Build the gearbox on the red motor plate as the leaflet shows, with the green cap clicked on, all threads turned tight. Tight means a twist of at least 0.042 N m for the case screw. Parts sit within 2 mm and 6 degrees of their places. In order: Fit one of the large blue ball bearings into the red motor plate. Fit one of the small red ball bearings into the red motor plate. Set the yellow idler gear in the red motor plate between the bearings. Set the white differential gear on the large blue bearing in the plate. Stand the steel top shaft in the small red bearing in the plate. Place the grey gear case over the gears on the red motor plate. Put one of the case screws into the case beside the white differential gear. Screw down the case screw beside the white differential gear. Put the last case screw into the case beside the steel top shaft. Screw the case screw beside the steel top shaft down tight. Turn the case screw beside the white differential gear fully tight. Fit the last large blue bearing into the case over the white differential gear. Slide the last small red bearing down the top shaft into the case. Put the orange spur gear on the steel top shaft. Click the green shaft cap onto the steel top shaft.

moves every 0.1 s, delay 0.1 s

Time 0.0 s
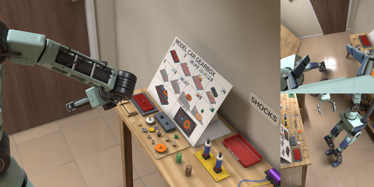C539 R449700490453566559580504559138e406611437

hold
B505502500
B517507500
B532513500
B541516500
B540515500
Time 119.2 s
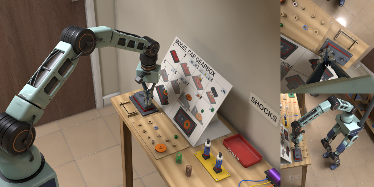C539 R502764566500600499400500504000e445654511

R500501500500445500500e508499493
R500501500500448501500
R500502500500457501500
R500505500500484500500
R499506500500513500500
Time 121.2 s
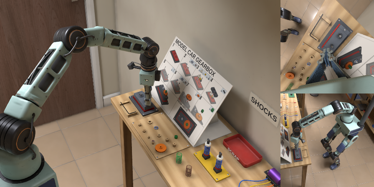C539 R501765566500600500540501592000e434660522

R501506499500556499500
R501506499499557499500
R501506499499556500500
R500506499499556500500
R500506499499557500500
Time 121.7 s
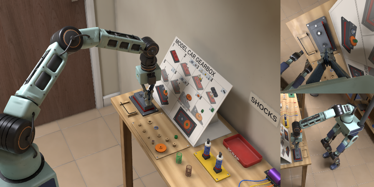C539 R502765566500600500599500512000e430664526

R500506499499556500500
R500506498500553500500e492511508
R500506499500534500500e494509506
hold
R499506499
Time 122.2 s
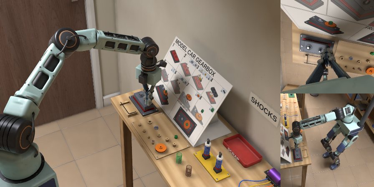C539 R502765566501600500578500437000e427667529

hold
R499505499499500500510
R500501499499496501506
R499498499499488501500
R500497499500472500500
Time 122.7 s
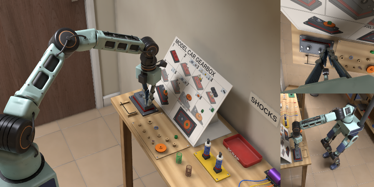C539 R502764565500600499581499441011e427666528

R500498499500459500500
R500499499500453500500
R501500499500451500500
R501499499500451500500e506494495
R502499499500452500500
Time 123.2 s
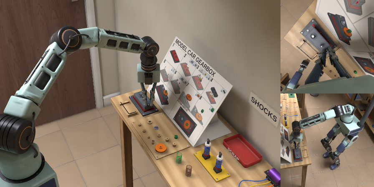C539 R502764565500600499599500517012e430662525

R501501500500451500500
R502501500500450500500
R502501501500451501500
R502503501500453501500
R502504501500459500500
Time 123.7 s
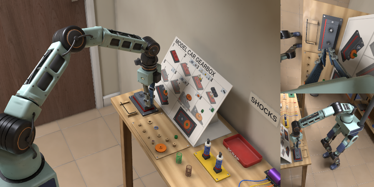C539 R503764565500600499546501589012e435660521

R501504502500466500500
R500502502500480500500
hold
hold
R499502500500501500488
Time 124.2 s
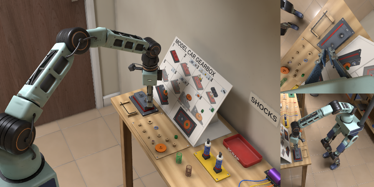C539 R503765566500600499507501600012e437659520

hold
hold
R500501500
R500501500500501500500
R500501500500507500500e497502503
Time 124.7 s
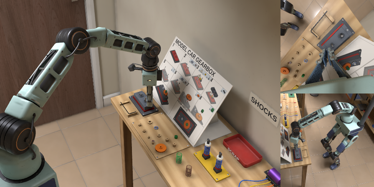C539 R503765565500600499507501600005e437659520

R500501499500515500500
R500501499500518500500
R500501499500517500500
R500501499500513500500
R500501500500509500500
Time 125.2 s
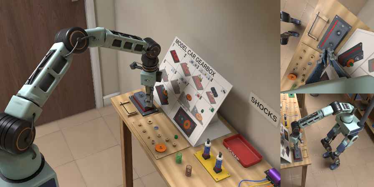C539 R503765565500600499534501594005e435660521

R500501500500507500500
R500501500500506500500
R500501500500506500500
R500500500500498500500
hold
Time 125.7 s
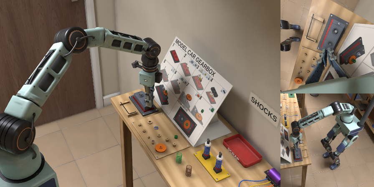C539 R503765565500600499543501590005e435660521

hold
hold
hold
R500500500500508500500
R500501499500516500500
R499501499500519500500
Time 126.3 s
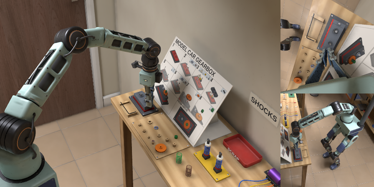C539 R503765565500600499547501588005e435660522

R499501499500519500500
R499501500499520500500
R499501500499520500500
R499501500500519500500
R499502500500519500500
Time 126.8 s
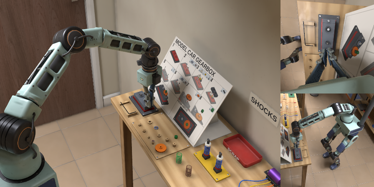C539 R503765564500600499575501566005e433661523

R499502500500520500500
R499502500500518500500
R500502500500511500500
hold
hold
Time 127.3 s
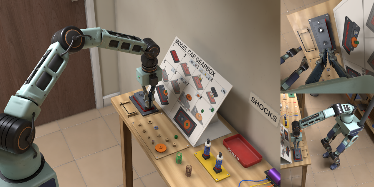C539 R502765564500600499590500543006e432662524

R500501500500500500510
R500501500500500500506
R500500500
R500499500
R501496500
